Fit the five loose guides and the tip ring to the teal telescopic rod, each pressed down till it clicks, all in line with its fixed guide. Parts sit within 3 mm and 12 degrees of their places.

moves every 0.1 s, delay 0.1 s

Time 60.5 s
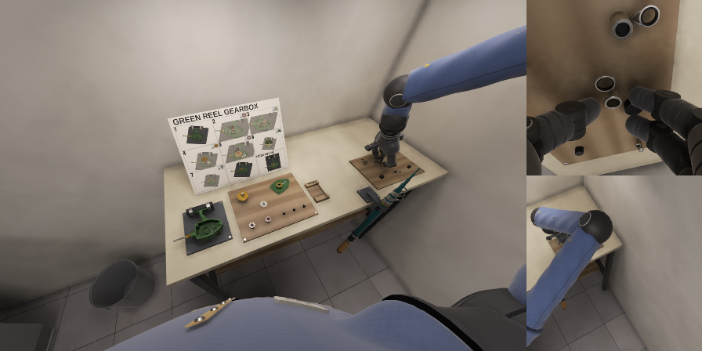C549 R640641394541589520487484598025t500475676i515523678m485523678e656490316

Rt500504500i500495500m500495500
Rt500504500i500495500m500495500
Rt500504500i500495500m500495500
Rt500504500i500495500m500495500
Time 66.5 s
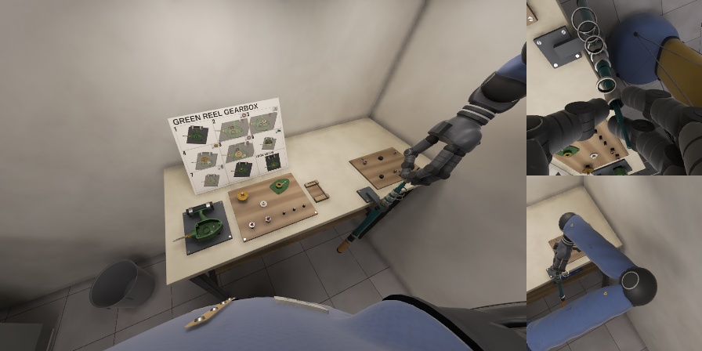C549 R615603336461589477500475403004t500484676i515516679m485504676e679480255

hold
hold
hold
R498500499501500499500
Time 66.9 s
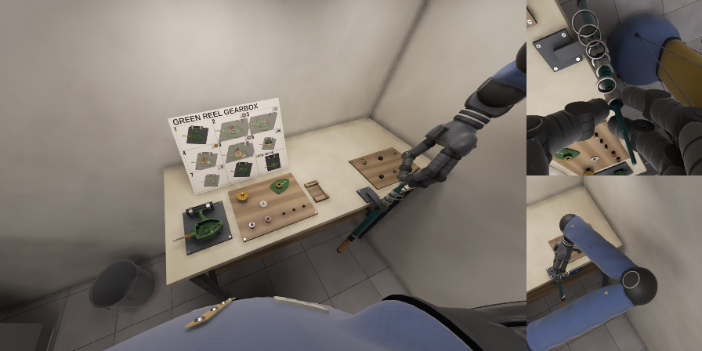C549 R615605336461589477499475403004t500484676i515516679m485504676e680482256

R498501499
R498501499
hold
R499501499
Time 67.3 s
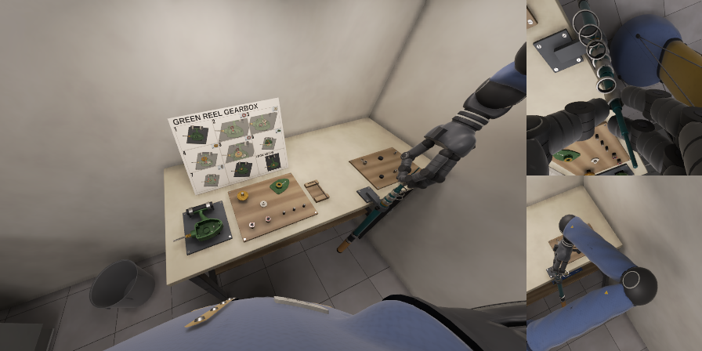C549 R615606336461590478499476403004t500484676i515516679m485504676e680482256

R499502499
R499504499
R499506499
R499508499
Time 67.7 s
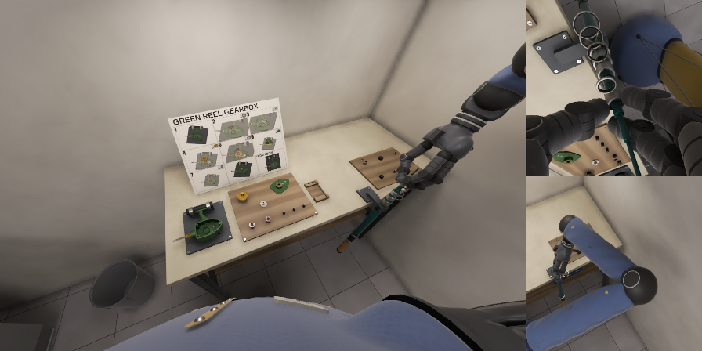C549 R615608336461590478499476403004t500484676i515516679m485504676e680483256

R499510499
R499509499
R499507499
R499503499
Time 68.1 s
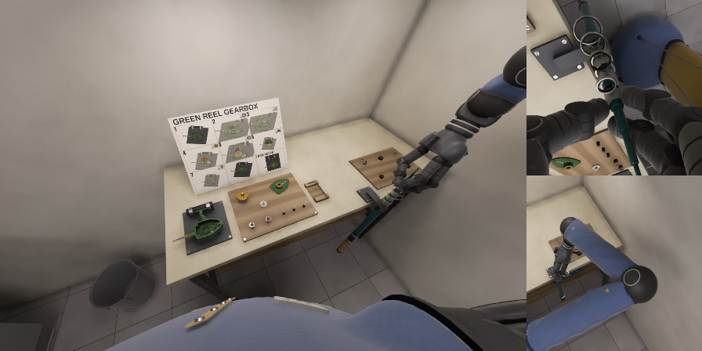C549 R615612336461590478499476403004t500484676i515516679m485504676e681485258

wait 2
R498500499t500502499i500494498
Rt500501500i500499500
R499500499t500498500i500502500m500502500
R499499499t500497500i500503500m500503500
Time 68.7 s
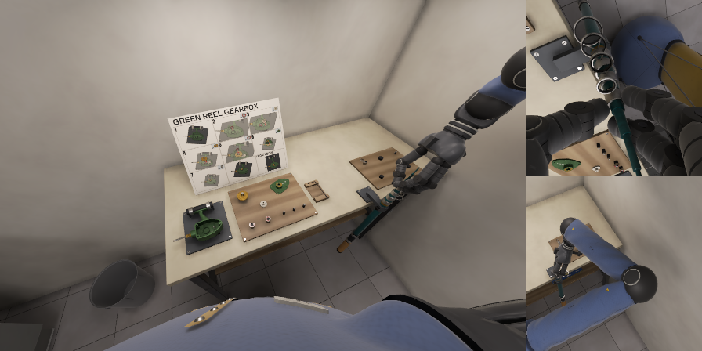C549 R615613336462590478499476403004t500484676i515517679m485504676e681486259

R498497498t500496500i500504500m500505500
R498494498
R499492499t500499500i500501500m500508501
R499493499m500508501
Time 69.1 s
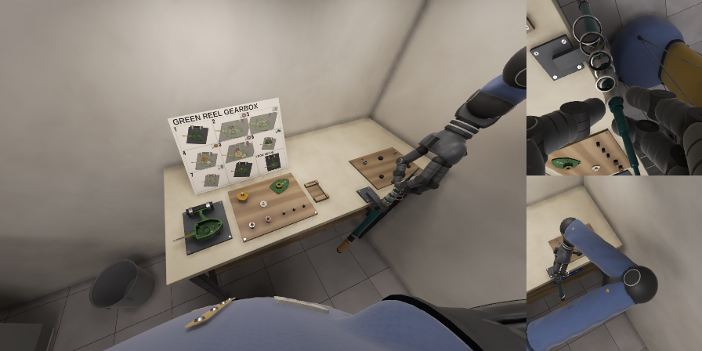C549 R615612336462590478499476403012t500480676i515520679m485509676e681485258

R498495499i500499499m500508502
hold
Rm500503501
hold
Rt500503500i500496500m500497500
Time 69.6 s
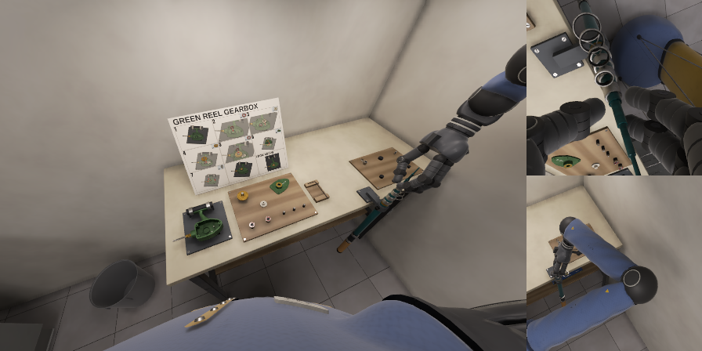C549 R614610336462590478499476403016t500480676i515519678m485518678e681485257

Rt500504500i500495500m500496500
Ri500495500
Rt500504500i500495500m500496500
Rt500504500i500495500m500496500
Ri500499500m500496501
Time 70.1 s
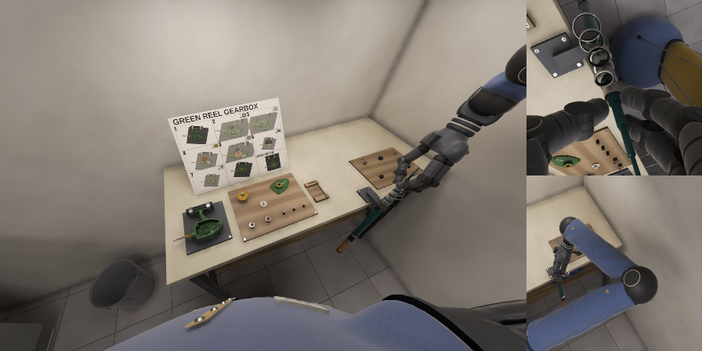C549 R614610336462590478499476403008t500484676i515515678m485514678e681485257

Rt500499500m500496500
R499499499i500500499m500495500
Rt500512495i500488496m500492496
Rt500525488i500479491m500484491
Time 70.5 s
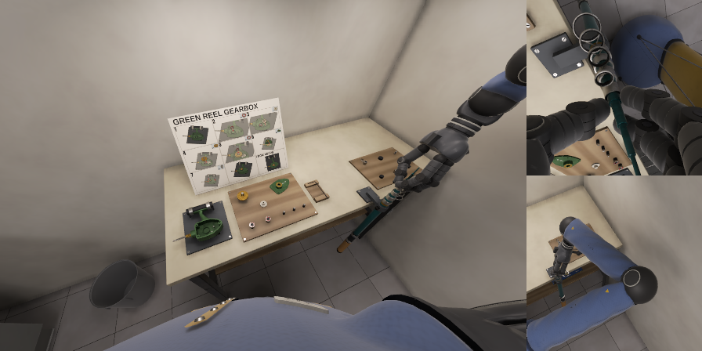C549 R615610336462590478499476403005t500484676i515515679m485509678e681485257

R499499499t500529485i500475489m500482490
R499501499t500528484i500474487m500485492
R499503498t500529483i500471486m500487493
R499506498
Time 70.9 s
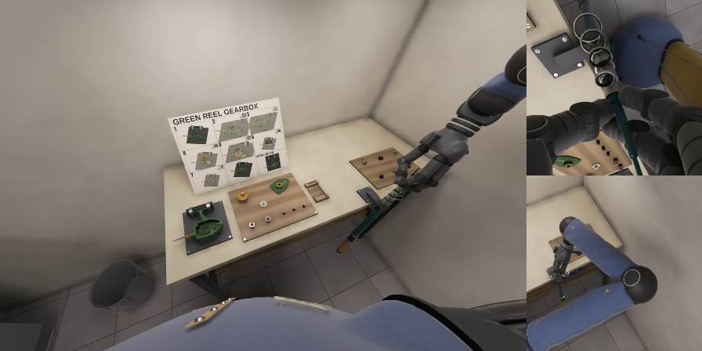C549 R615611336462590478499476403000t500489675i515513678m485499673e681485258

R499510498t500529483m500487493
R499513498t500529482i500471486
R499515497
R500517497
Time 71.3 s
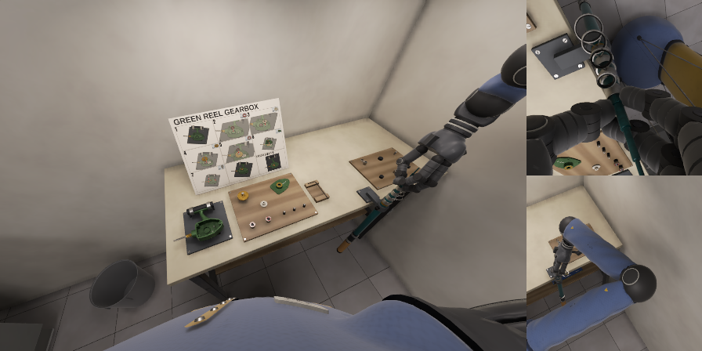C549 R615612337462590477499475403000t500491674i515515678m485498673e681485260

R500518496501500501500
hold
hold
R499508495t500520490i500475491m500490495
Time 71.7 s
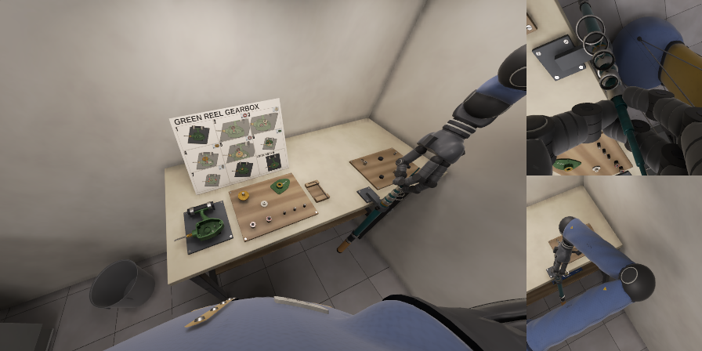C549 R616612337462590477500475403000t500492673i515517677m485499673e682485261

R499501495t500507497i500491498m500496498
R499500496t500500499i500501500m500501500
R499497496t500499499i500503500m500502500
R499485496t500498499i500504500m500503500
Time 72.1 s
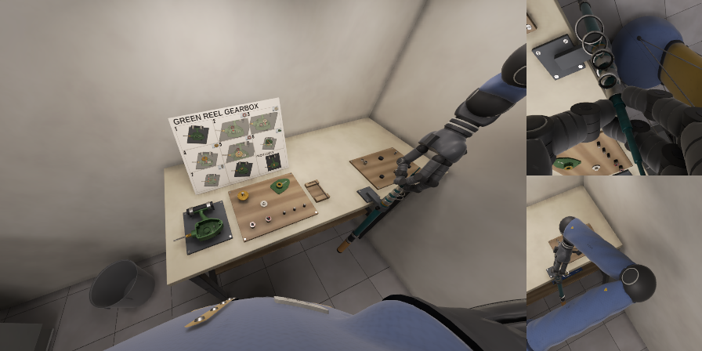C549 R615611337462590477500475403000t500490674i515517678m485499673e681485259

R498470497t500498499i500505500m500505501
R498451498t500494501m500515504
R498441499500498500500t500493502i500501500m500516504e482467485
R499450505501491499500t500493503m500514504e471459503
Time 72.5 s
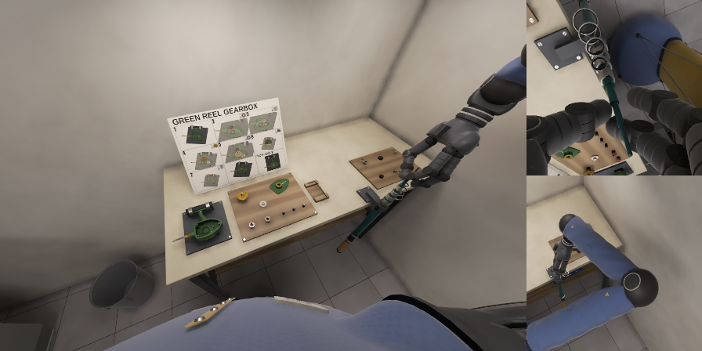C549 R615600336461590478499476403005t500485674i515521678m485505674e679480253

R499467513501483498500m500509503e463456524
R499486523502476497500
R500500529503472497500e459469553
R502508533505469497500t500499500e472489556
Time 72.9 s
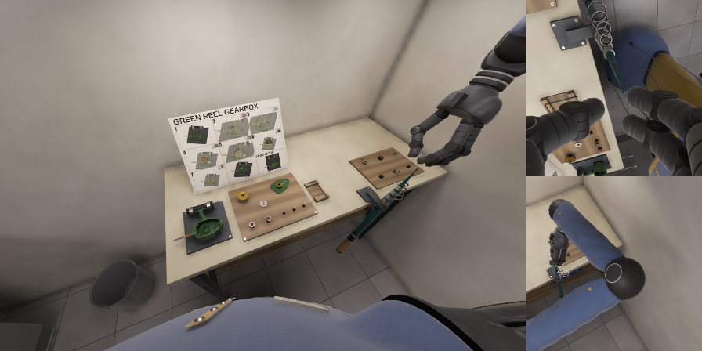C549 R615585341469591473520478404019t500479676i515521678m485519678e664462260

R503511536506467497500m500501500e485507554
R504514537507467498500e494517550
R503517538507468498500e495519547
R502520537507468499500e491515542
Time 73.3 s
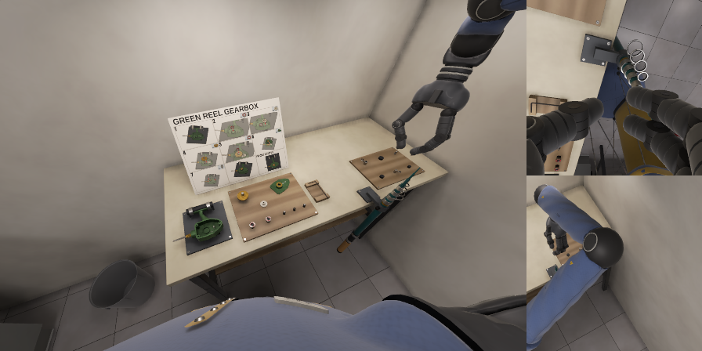C549 R617589354485594469557482420020t500478676i515521678m485520678e655461282

R502524538507468500500e492517539
R503527537507469500500e496520534
R504531536508468501500e502526531
R503537533507469502500e506530528
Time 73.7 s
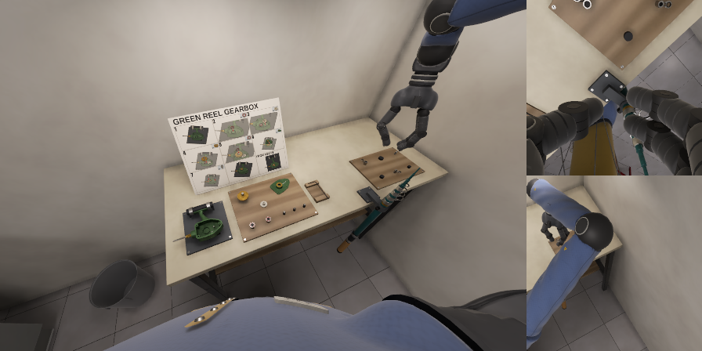C549 R619600373501597474590488458020t500478676i515521678m485521678e651468299

R504543531507471503500e511537527
R503548525506475503500e510536524
R502553519505478502500e506532523
R500546511504484502500
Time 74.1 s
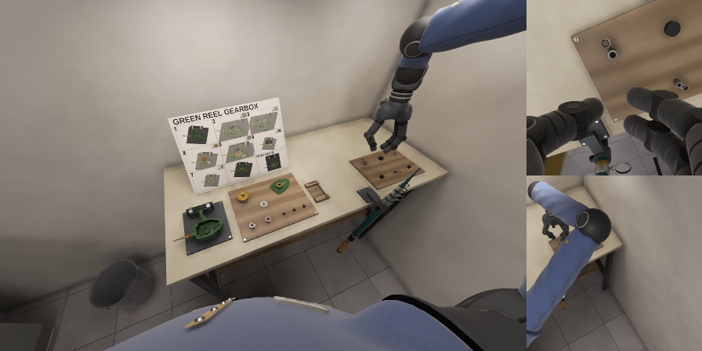C549 R621619387506598483600494498020t500478676i515521678m485521678e653480311

R500533504503490501500
R500518500503495501500
hold
hold
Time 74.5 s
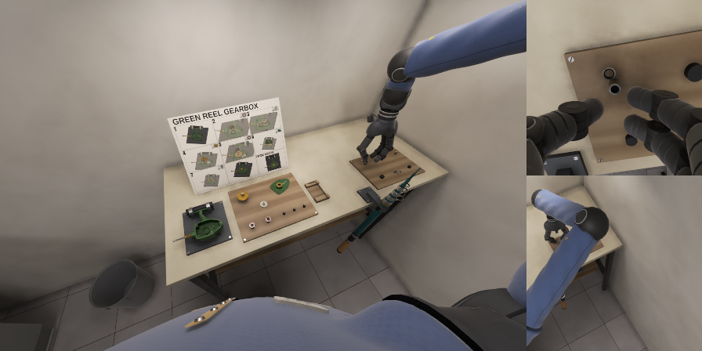C549 R621634390507599487599495516020t500478676i515521678m485521678e653487317

R499499499
hold
R500503500500502500500
R500508500500503499500
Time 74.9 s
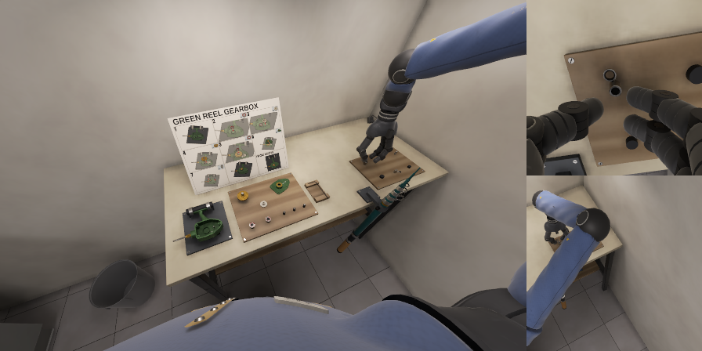C549 R621635390506599488599496516020t500478676i515521678m485521678e654488317

R500511500
R499511500500501500500
R499507499
R499504499
